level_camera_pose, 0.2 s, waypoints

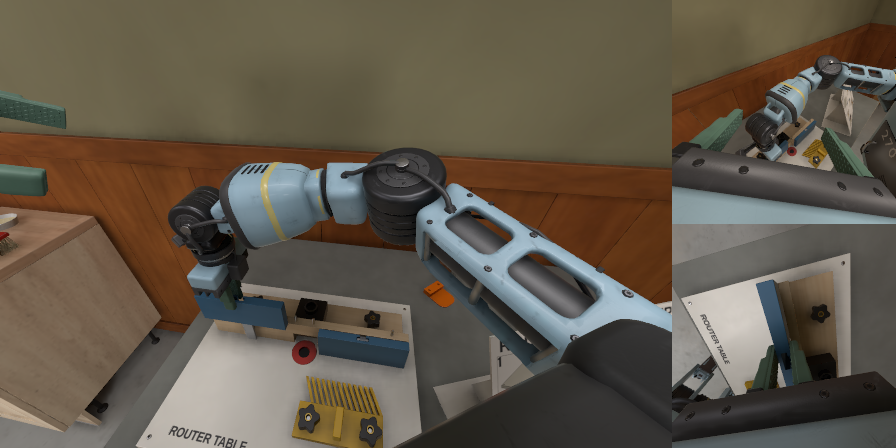R -212 423 332, 0 100 0, 16 0 99, 17. L -262 67 220, 74 40 53, 49 21 -84, 110. Base. Camera 593, 0 57 82, 100 0 0
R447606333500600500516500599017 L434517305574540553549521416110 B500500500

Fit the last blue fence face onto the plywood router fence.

R447607333500600500516500599008 L435517305
